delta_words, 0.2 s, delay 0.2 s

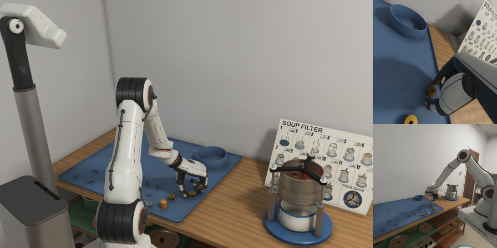R -15 1010 1474, 1 100 0, 90 -1 43, 24, tips 21 35 177, 21 98 178, 9 62 105, -14 57 94, -30 56 85. Base. Camera 1036, -2 42 91, 100 4 0

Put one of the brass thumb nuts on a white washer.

R right 0 tipaway 0 close 10t500507500i500491500m500500500r499500500l500500500 B500500500
